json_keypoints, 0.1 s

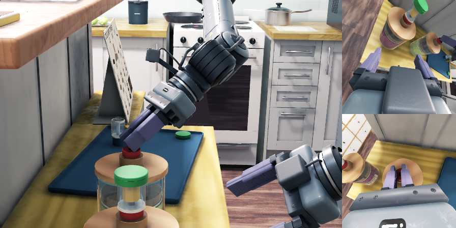R 415 42 203, 70 34 -63, 43 -90 -1, 17. L 237 281 183, 79 -22 -57, 5 -91 41, 94. Base. Camera 320 908 516, 3 -96 -29, -100 -3 1
{"right": {"points": [331.0, 0.9, 278.2, 407.2, 58.7, 203.4, 423.0, 25.5, 202.9]}, "left": {"points": [141.8, 306.6, 251.6, 239.5, 228.8, 206.3, 233.8, 332.5, 159.3]}, "base": [0.0, 0.0, 0.000]}

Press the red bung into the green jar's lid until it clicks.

{"right": {"points": [327.1, -1.7, 262.0, 400.9, 54.2, 183.5, 416.9, 21.1, 183.5]}, "left": {"points": [139.6, 306.5, 251.7, 237.2, 228.7, 206.3, 231.4, 332.4, 159.3]}, "base": [0.0, -0.2, 0.000]}
